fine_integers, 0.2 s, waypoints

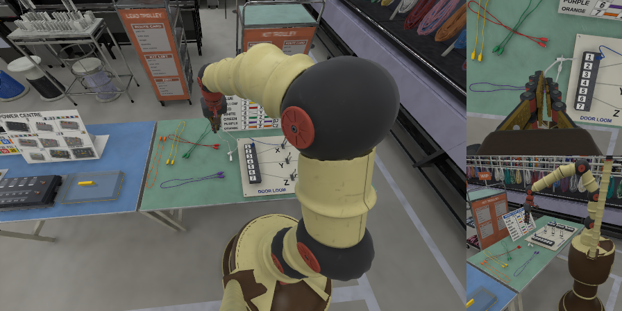R 574 138 315, 18 0 -98, 2 -100 0, 2. Base. Head -13 57. Camera 45 176 895, 53 -12 -84, -22 -98 0
57410,13849,31464,-31282,-349,-2814,227,0,0,0,-2190,9986

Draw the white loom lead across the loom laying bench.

57220,19630,29390,-31223,-355,-2843,0,-1,-2,-1,-2193,9986
